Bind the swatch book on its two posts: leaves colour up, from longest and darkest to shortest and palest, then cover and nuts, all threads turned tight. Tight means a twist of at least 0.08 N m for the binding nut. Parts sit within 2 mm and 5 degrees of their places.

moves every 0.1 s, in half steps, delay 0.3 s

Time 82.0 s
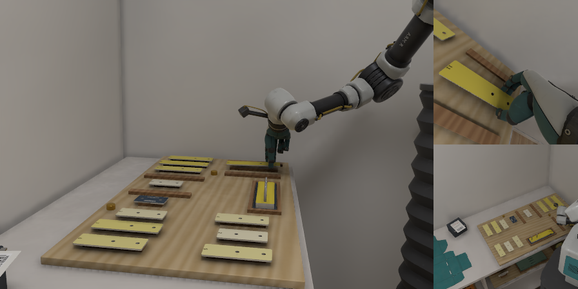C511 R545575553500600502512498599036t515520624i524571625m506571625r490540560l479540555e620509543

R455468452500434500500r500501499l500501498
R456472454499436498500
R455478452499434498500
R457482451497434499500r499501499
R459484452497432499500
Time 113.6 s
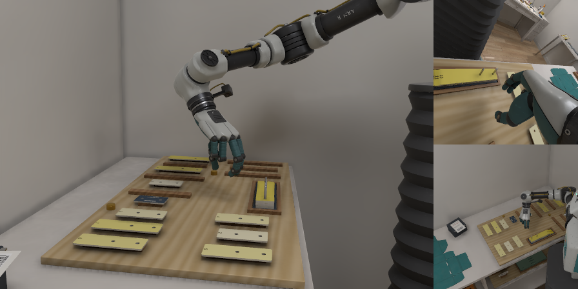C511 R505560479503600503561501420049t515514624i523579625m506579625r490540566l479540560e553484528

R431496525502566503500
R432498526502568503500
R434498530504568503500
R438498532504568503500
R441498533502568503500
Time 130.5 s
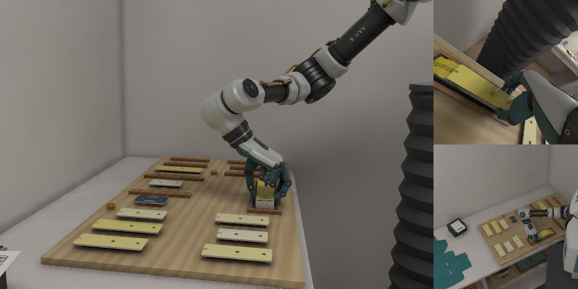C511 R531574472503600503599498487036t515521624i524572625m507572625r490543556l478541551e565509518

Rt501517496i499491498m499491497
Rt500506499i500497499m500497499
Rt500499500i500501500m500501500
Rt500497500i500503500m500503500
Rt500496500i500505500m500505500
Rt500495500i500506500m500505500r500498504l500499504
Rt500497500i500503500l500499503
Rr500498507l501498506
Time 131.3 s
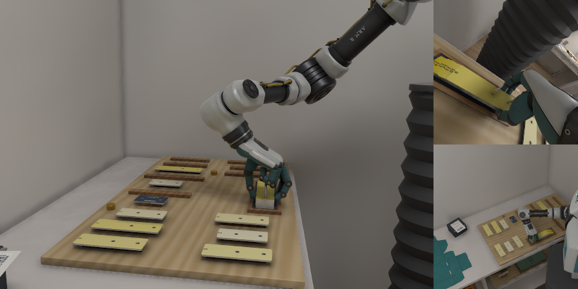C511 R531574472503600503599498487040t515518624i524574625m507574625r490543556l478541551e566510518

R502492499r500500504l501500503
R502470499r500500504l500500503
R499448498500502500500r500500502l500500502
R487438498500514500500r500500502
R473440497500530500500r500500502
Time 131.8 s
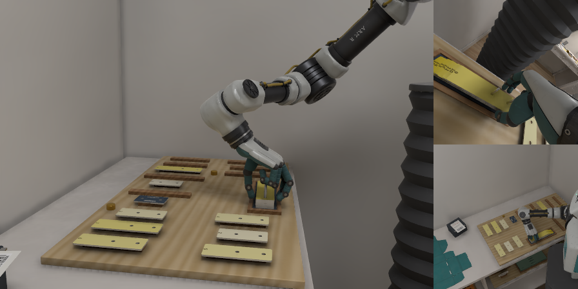C511 R532574472503600503599498487049t515515624i524579625m507579625r490541562l478540556e565509518

R456458495501548502500l501500501
R443480493501560502500r500499501
R436492492501566502500
R436496492501568502500
R439498493501568502500l500499501
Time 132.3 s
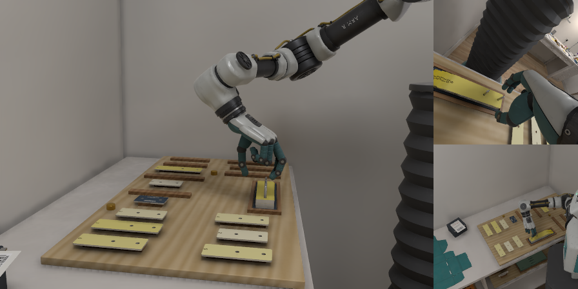C511 R527561472502600503596499471049t515515624i524579625m507579625r490541565l478540558e557494526

R440498495502568503500
R439498497502568503500
R440498499502566503500
R440500499502566503500
R441500501502568503500
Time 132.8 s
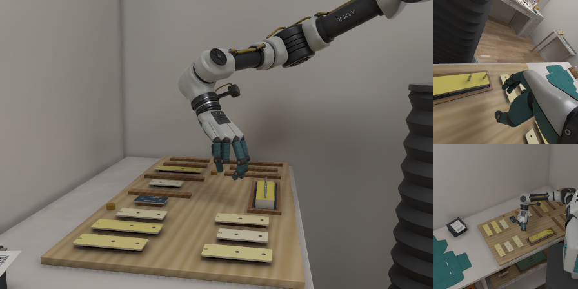C511 R508560470503600503555501416049t515515624i524579625m507579625r490540566l479539560e554486528

R443500504502568503500
R444500506503568505500
R446500510504566503500
R451500514504566503500
R453500519502566503500
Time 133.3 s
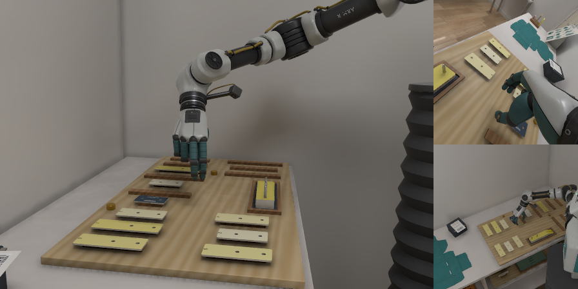C511 R491560471503600503494503400049t515515624i524579625m507579625r490540566l479539560e553482530

R462500521502562503500
R469498527504560503500
R474498531504558503500
R477498533502560503500
R482498538501562502500
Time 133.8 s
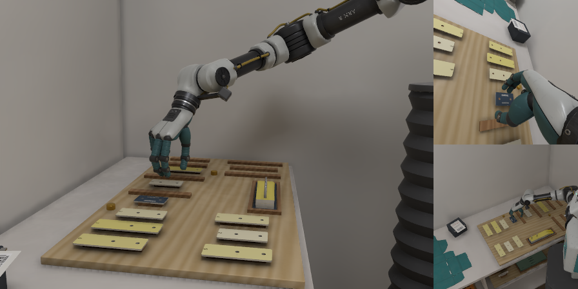C511 R477561476503600503437504423049t515515624i524579625m507579625r490540566l479539560e556484531

R490496544501562502500
R493496550502566503500
R497496552502566503500
R502496556500566504500
R506496561500568504500
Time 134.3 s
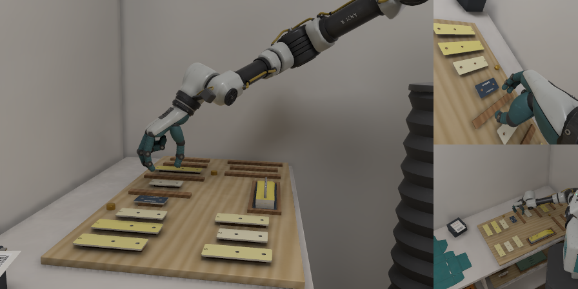C511 R471561486504600503405504469049t515515624i524579625m507579625r490540566l479539560e559487533

R511498560502570503500
R515500563501568502500
R517500564501568502500
R519502567501568502500
R523506565501568502500
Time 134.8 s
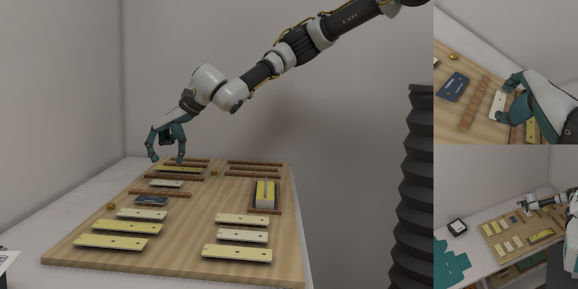C511 R471561500501600502403501526049t515515624i524579625m507579625r490540566l479539560e560486535

R526510568501568502500
R526510568501568502500
R526512568500568500500
R528514567500566500500
R529512560503558501500
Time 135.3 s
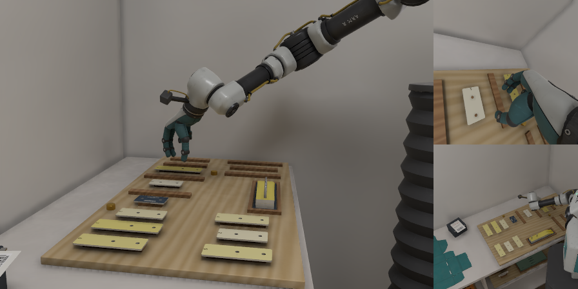C511 R476563521500600502444499583049t515515624i524579625m507579625r490540566l479539560e561489533

R527510552503550501500
R520508539500538500500
R516504528500528500500
R512500516501518502500
R507498508501510502500
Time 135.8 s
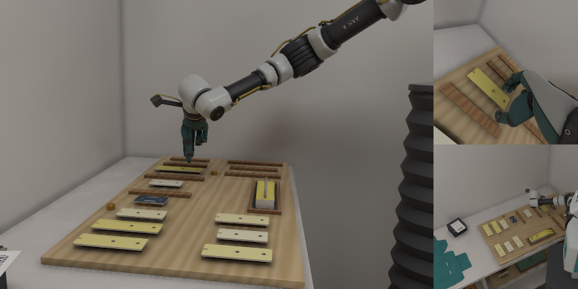C511 R483567538500600502498498600049t515515624i524579625m507579625r490540566l479539560e560494529

R504496503
hold
hold
hold
hold
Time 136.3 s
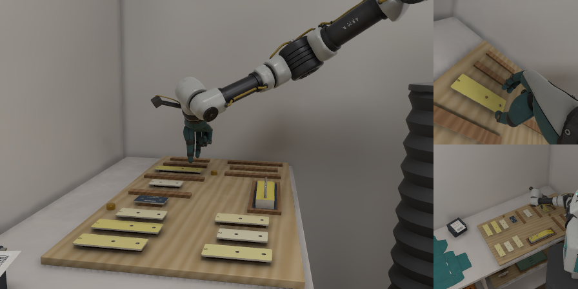C511 R485569543500600502514498599049t515515624i524579625m507579625r490540566l479539560e559495528

hold
R503494498
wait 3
R503512498
R504530500
R503534498
R503526496
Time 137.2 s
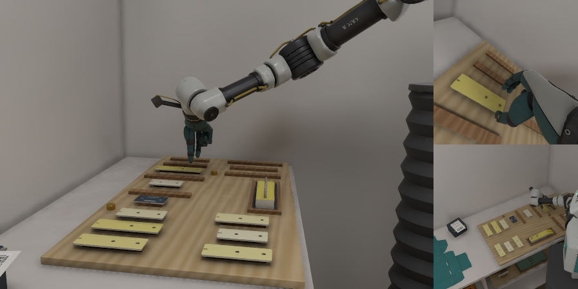C511 R485569543500600502513498599049t515515624i524579625m507579625r490540566l479539560e559495528

R503518496
R502510499
R503502501500502500500
R503498498
R503498498
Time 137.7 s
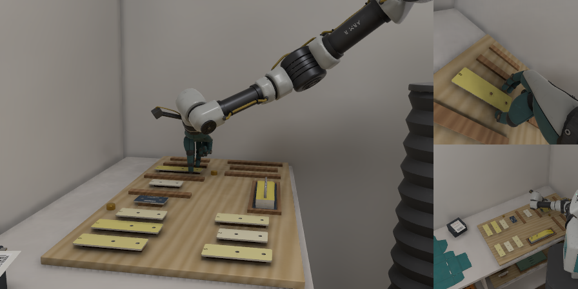C511 R485576543500600502513498599049t515515624i524579625m507579625r490540566l479539560e560502521

hold
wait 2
Rt500505500i500495500m500495500
hold
Rt500505500
Rt500504500i500496500m500496500
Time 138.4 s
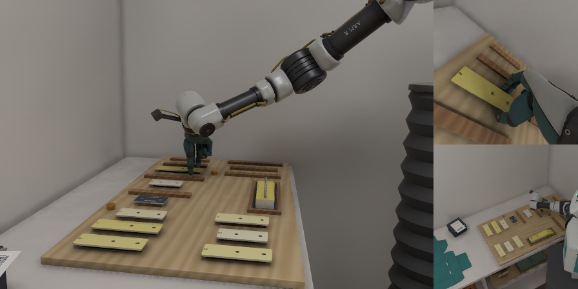C511 R485578543500600502514498599049t515515624i524579625m507579625r490540566l479539560e560503519

Rt500499500i500496500m500495500
Rt501500500i499500500m499500500
Rt501509499i499498500m499498499r500500499l500501499
Rt501520496i499494499m500495498r500500497l501500497
Rt501524494i499490498m500490497
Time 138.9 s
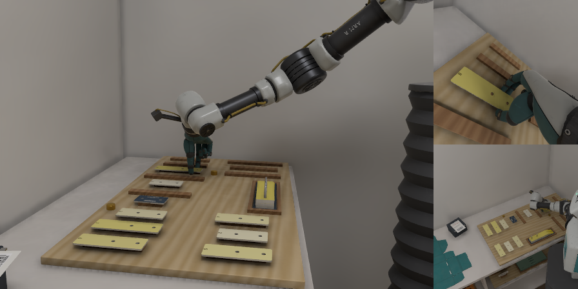C511 R485578543500600502514498599040t515517624i524572625m507572625r490540566l479539560e560503519

Rt501521495i499489498r500500497l501501497
Rt501522495i499487498m499488497r500500497l501501497
hold
R502484495500496500500r500500497l500500498
R499466489500492500500i499488497r500500497l500500498
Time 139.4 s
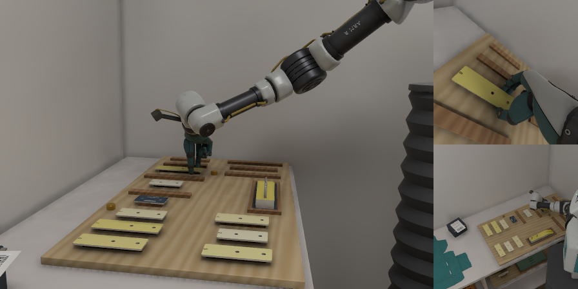C511 R485578543500600502514498599037t515522624i523573625m506573625r490540562l479539556e560503519

R493456474502478499500
R485458449501456497500t502523494r500501498l500501498
R477464430499440498500
R476466424499434498500
R478468428499434498500r499501499l500501499
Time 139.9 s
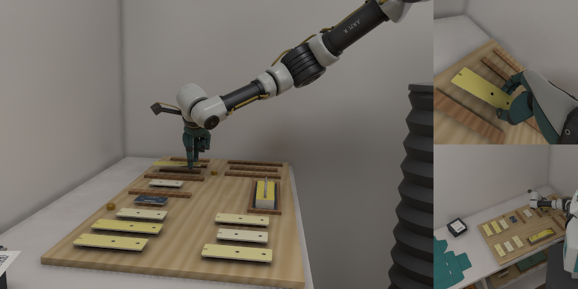C511 R484572539500600502501498600036t514521624i524572625m506572625r490540559l479540553e561500524

R480472427498436501500
R481476428498436501500
R482478427499436498500r500501499
R485480428499436498500
R486484430499434498500
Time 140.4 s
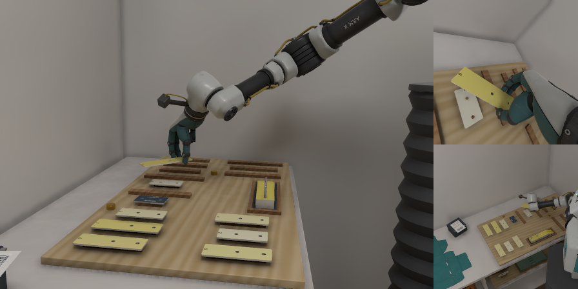C511 R478565521500600502449498586036t514521624i524572625m506572625r490541557l478541551e562493532

R490488432499436498500
R492490433497436499500
R495492434496434497500
R500494438498436497500
R503496439499438498500
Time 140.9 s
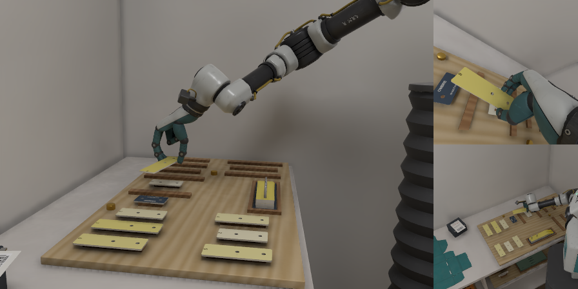C511 R473561500501600502406500534036t514521624i524572625m506572625r490542556l478542551e561488534

R506498442499436498500
R511498446499436498500
R516498450497438499500
R520498454497438499500
R526498460499440498500
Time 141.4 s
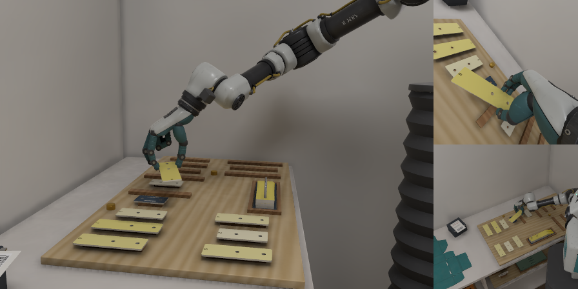C511 R473560485503600502402503480036t514521624i524572625m506572625r490542556l478542551e560487534

R531496465499442498500
R535496469499442498500
R542496472500440500500
R549496477498438501500
R555494483497438499500
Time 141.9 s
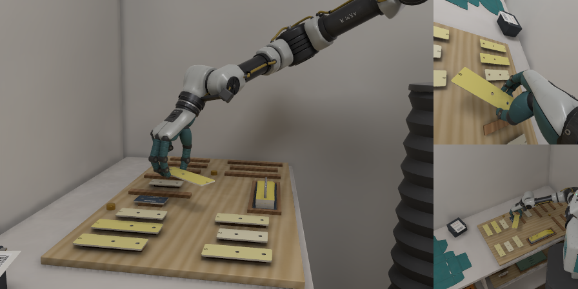C511 R478561473503600502429504430036t514521624i524572625m506572625r490542556l478542551e557486532

R559494487497436499500
R564494492497434499500
R566496495499434498500
R568496499499434498500
R573496503499434498500
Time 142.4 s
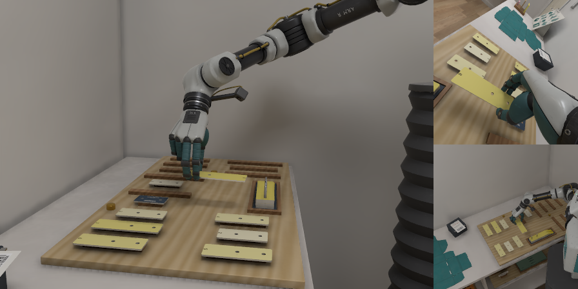C511 R491560468501600502479502402036t514521624i524572625m506572625r490542556l478542551e554480532

R573496507499436498500
R574496509499434498500
R575496511499434498500
R573498512499436498500
R573498512501434497500
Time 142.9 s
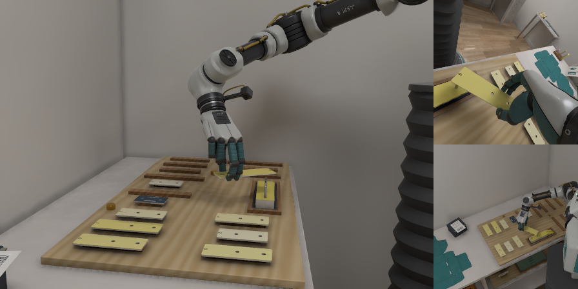C511 R511560468501600500545500411036t514521624i524572625m506572625r490542556l478542551e553478532

R573498512502434499500
R569496512500438500500
R560496512500448500500
R550498511499458498500
R538498506499468498500
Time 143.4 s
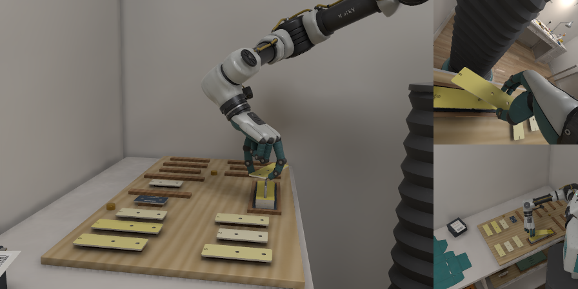C511 R529560470502600500586499449036t514521624i524572625m506572625r490542556l478542551e555481533

R525496504502478499500
R515496503502486499500t501523494m500490497r500501499
R509498500
R503498498500498500500
hold
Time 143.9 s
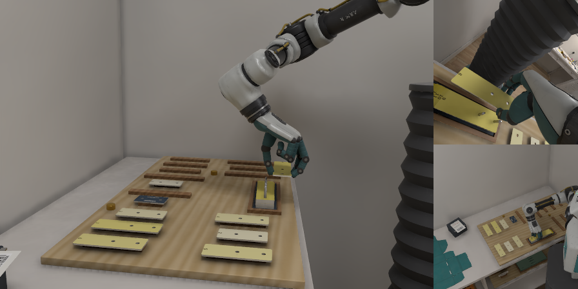C511 R541560473502600500599498484036t514521624i524572625m506572625r490542556l478542551e557484533

hold
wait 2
R499498498
hold
R501498497
hold
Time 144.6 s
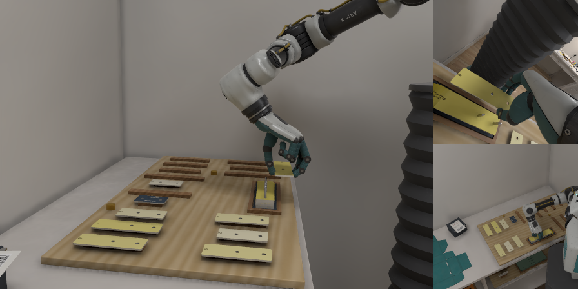C511 R542560473502600500599498486036t514521624i524572625m506572625r490543556l478542551e558484533

hold
R482500496
R463502495503502501500
R459506493
R467508494504502500500
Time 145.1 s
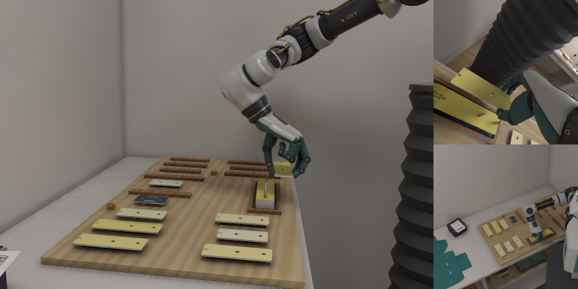C511 R542560473502600500599498486036t514521624i524572625m506572625r490543556l478542551e558485533

R476510495
R489510497
R497508499t503523494
R500506500
R502506499
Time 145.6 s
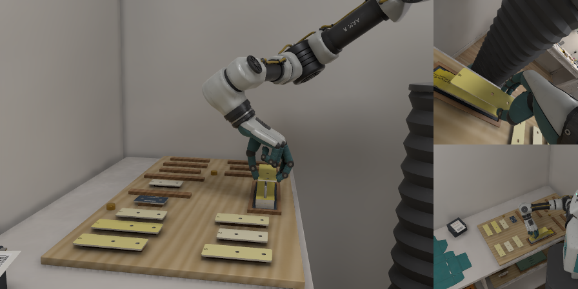C511 R532563472503600502599498485036t514521624i524572625m506572625r490543556l478542551e560498526

hold
hold
R501498497
hold
hold
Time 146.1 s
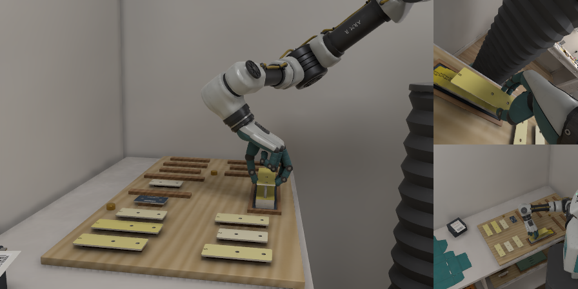C511 R532565472502600502599498485036t514521624i524572625m506572625r490543556l478542551e561500524

hold
R502498499
R502502499
R502504499
R501504497
R501502497
R502502499
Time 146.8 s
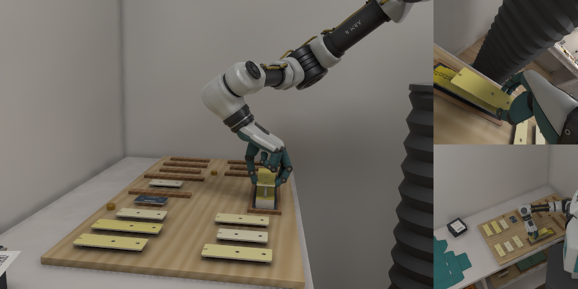C511 R532565472502600502599498485036t514521624i524572625m506572625r490543556l478542551e562501524

R500502500
R502502499
R501502497
R501502497
R502504499
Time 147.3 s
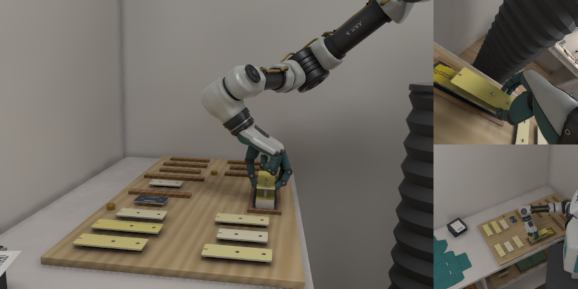C511 R532567472502600502599498485036t514521624i524572625m506572625r490543556l478542551e562503523

R502506499
R502508499
R502506499
R502506499
R502506499
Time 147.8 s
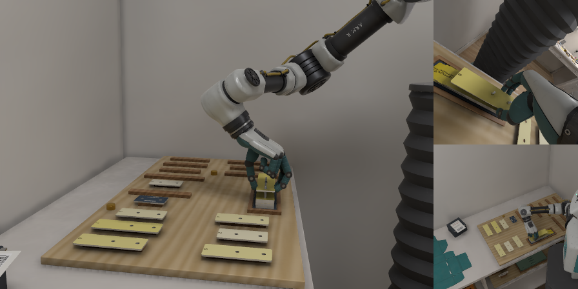C511 R532569472502600502599498485036t514521624i524572625m506572625r490543556l478542551e563504522

R501506497
R501506497
R502506499
R502506499
hold
